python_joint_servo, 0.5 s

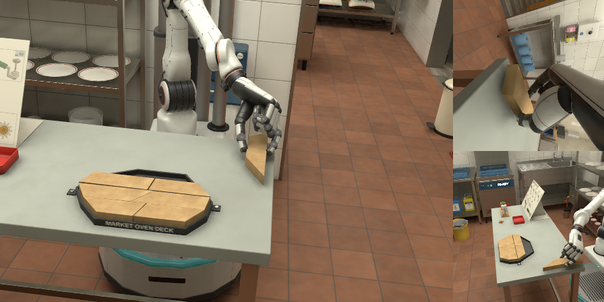R joints -24 -13 121 31 29 -111, 560 264 40, 66 -7 -75, 9 100 -1, 29, tips 23 32 177, 22 102 178, 9 63 90, -14 59 80, -31 59 73. Torso joints 247. Base. Camera 1934 143 730, -89 2 -46, -1 100 7
arm.servo_j([-0.413, -0.220, 2.106, 0.544, 0.512, -1.945])
arm.gripper.move(0.029)
arm.move_thumb(0.023, 0.032, 0.177)
arm.move_index(0.022, 0.102, 0.178)
arm.move_middle(0.009, 0.063, 0.090)
arm.move_ring(-0.014, 0.059, 0.080)
arm.move_little(-0.031, 0.059, 0.073)
torso.move(0.247)
base.move(0.000, 0.000, 0.000)

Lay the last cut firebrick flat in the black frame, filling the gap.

arm.servo_j([-0.416, -0.266, 2.011, 0.139, 0.542, -1.439])
arm.gripper.move(0.014)
arm.move_thumb(0.023, 0.060, 0.169)
arm.move_index(0.024, 0.074, 0.171)
arm.move_middle(0.009, 0.064, 0.089)
arm.move_ring(-0.015, 0.062, 0.079)
arm.move_little(-0.031, 0.060, 0.072)
